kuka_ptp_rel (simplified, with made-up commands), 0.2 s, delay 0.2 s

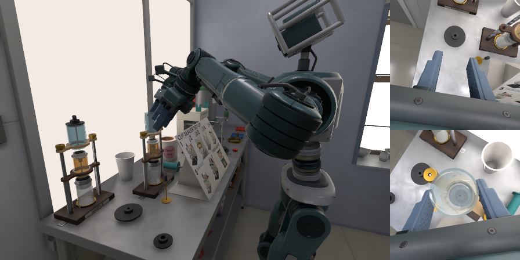R joints 113 5 -110 68 -71 49 16, 597 94 333, 40 41 -82, 72 -70 0, 59. L joints 105 84 -79 131 -99 84 47, 419 331 363, 58 1 -81, 1 -100 0, 36. Torso joints 493. Base. Camera 113 872 508, 34 -91 -26, -94 -35 0

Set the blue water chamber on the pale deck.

R: PTP_REL {A1 -0.08, A2 0.14, A3 -0.19, A4 0.40, A5 -0.24, A6 -0.31, A7 0.29}
R: GRIP(53.6)
L: GRIP(35.7)
